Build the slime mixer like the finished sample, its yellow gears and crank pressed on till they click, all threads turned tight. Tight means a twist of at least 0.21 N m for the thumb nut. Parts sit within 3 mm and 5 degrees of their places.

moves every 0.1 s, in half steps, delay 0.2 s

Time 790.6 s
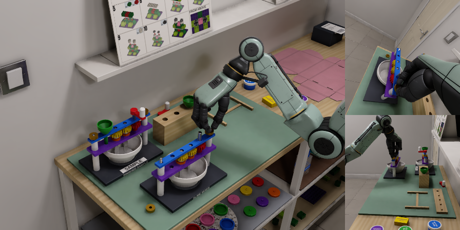C535 R534705533500600500402500478006t519543649i530567649m508569650r487548580e621701509

R502510499502586499500i501503502m500499501
R502510499501584497500
R499510498499584498500i501504502
R499512498499586498500
R499510498501584497500
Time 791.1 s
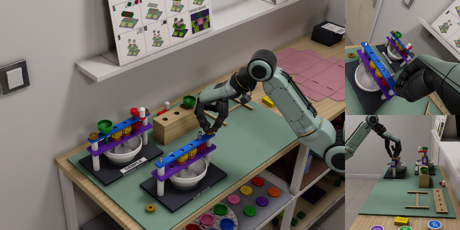C535 R534705533500600500416500554006t519543649i531567650m508569650r487548580e624703501

R499504498501556497500i501506501
R499498498
R501496502499476498500
R502496503500436500500i500501500
R504498502500418500500i499497499m500500499
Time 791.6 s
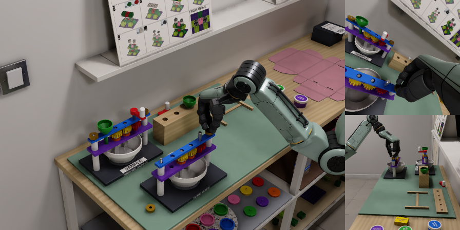C535 R533705532500600500449500586008t519543649i532571651m508568650r487548580e620702499

R503498501498416501500
R501498502498416501500
R499500503498416501500
R498500504498414501500
R499498503498412501500
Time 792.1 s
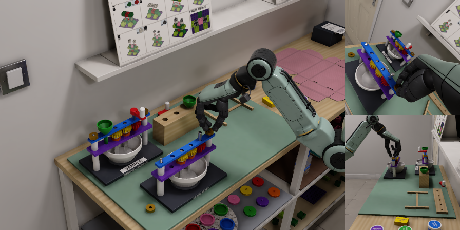C535 R534705532501600500404501527006t519543649i531569650m508568649r487548580e624702505

R499498503498410501500
R499500503498412501500
R499506503498442501500
R499512503500482500500
R502510499499532498500
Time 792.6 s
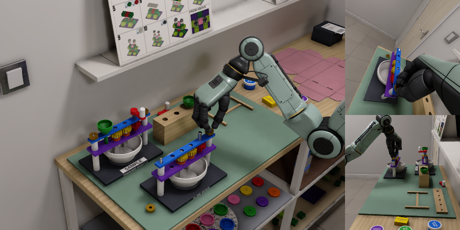C535 R534705533500600500414500449006t519543649i531569650m508568649r487548580e615698515

R503512498499574498500
R503510501501590497500
R501510502501588497500
R500510500502586499500i500501501
R500510500502586499500m500501501
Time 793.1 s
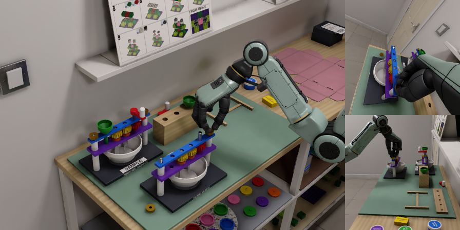C535 R534705532500600499400500494006t519543649i531568649m508568649r487548580e623702507

R501510502501586497500
R501512502501586497500i500502501
R500512500501586497500i500502501
R500512500501582497500
R501512502501556497500i500503501
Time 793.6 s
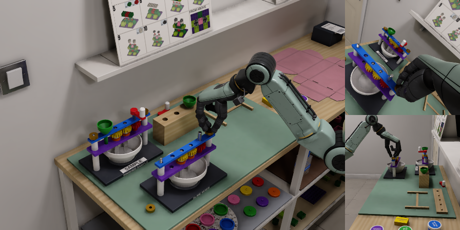C535 R534705532499600499426500567006t519543649i531568650m508568650r487548580e623703500

R501510502501524497500
hold
Ri501504501
hold
R503508501i501504501
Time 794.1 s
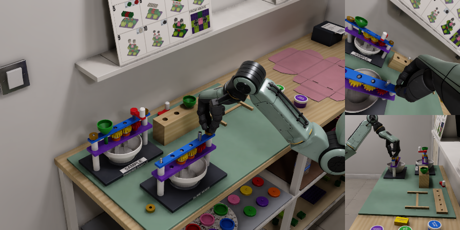C535 R533705532499600500451500587006t519543649i530567650m508568650r487548580e619702499

R503502501
R501496502499490498500i501505501m500502500
R502496503499458498500
R502498503500428500500i499500500m500500499
R504498502501416502500i499497500m500499500
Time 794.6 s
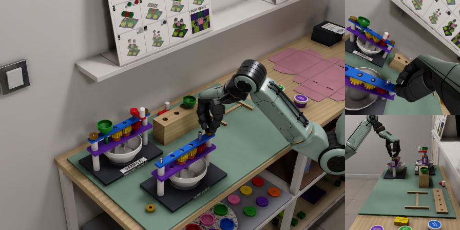C535 R534705532501600499439501580009t519543649i532572651m508570650r487548580e620702499

R503498501498416501500i499497499
R499498503498416501500
R498500504498416501500
R499500503498414501500
R499498503498412501500
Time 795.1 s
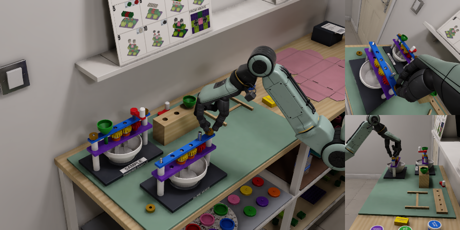C535 R534705533501600500401501512007t519543649i530569650m508569650r487548580e624702506

R499498503500408500500
R499502503500420500500
R499508503498458501500
R498512501497504499500
R502512499499550498500
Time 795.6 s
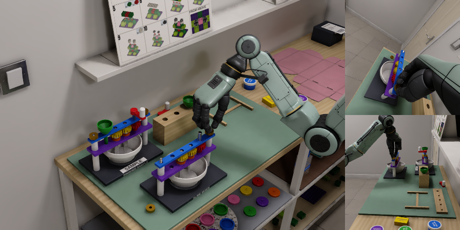C535 R534705533500600501416500446007t519543649i530569649m508569650r487548580e615698516

R502510499501582497500
R502510499501590497500i501501501
R502510499499588498500
R502510499500586500500
R502512499502586499500i501503502
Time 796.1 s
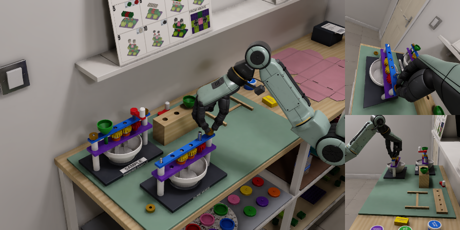C535 R534705533500600499400500508006t519543649i531567649m508569650r487548580e624702506

R501510497501586497500
R501512497501586497500
R500512500501586497500i500504501
R498510501499576498500i500505501
R500502500499544498500i500505501
